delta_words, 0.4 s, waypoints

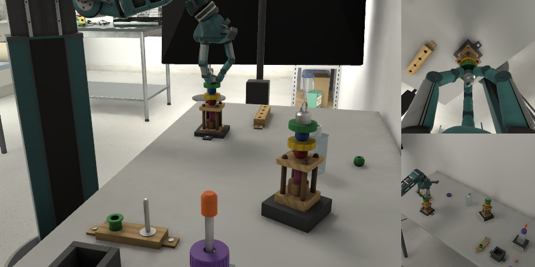R 29 211 1076, 0 100 0, -100 0 -1, 23, tips 0 -18 153, 18 10 152, -18 10 152. Base. Camera 372, 0 33 94, 100 1 0

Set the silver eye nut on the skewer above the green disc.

R up 2 ccw 42 open 6t500496500i502501499m498502499 B500500500
